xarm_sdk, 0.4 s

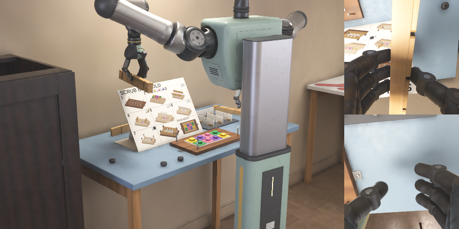R 367 -299 971, 1 0 -100, 16 -99 0, 34, tips 0 -27 144, 23 25 146, 0 25 146, -23 26 147. L 390 314 1182, 0 1 -100, 7 100 1, 18, tips 0 17 143, 23 -18 146, 0 -18 146, -23 -18 146. Base. Camera -1496 1322 1638, 81 -52 -28, -54 -84 -1
right.set_servo_cartesian([367.0, -298.5, 970.5, -179.9, -0.5, 9.2])
right.set_gripper_position(232)
right.move_thumb(0.0, -27.0, 144.5)
right.move_index(23.0, 25.0, 146.2)
right.move_middle(0.0, 25.0, 146.5)
right.move_ring(-23.0, 25.7, 146.8)
left.set_servo_cartesian([389.9, 314.4, 1181.5, 179.6, 0.2, 176.0])
left.set_gripper_position(119)
left.move_thumb(0.0, 17.0, 142.9)
left.move_index(23.0, -18.5, 146.0)
left.move_middle(0.0, -18.3, 145.8)
left.move_ring(-23.0, -18.1, 145.8)
base.move(0.0, 0.0, 0.0)

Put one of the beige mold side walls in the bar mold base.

right.set_servo_cartesian([368.2, -299.4, 969.6, -179.8, -0.4, 9.2])
right.move_thumb(0.0, -27.7, 144.6)
right.move_index(23.0, 25.8, 146.2)
right.move_middle(0.0, 25.5, 146.5)
right.move_ring(-23.0, 25.9, 146.9)
left.set_servo_cartesian([376.4, 194.4, 1180.8, 180.0, -0.5, 160.0])
left.set_gripper_position(19)
left.move_thumb(0.0, -8.6, 130.2)
left.move_index(23.0, -2.8, 140.0)
left.move_middle(0.0, -2.4, 139.8)
left.move_ring(-23.0, -2.7, 140.2)
base.move(0.1, 0.0, 0.0)
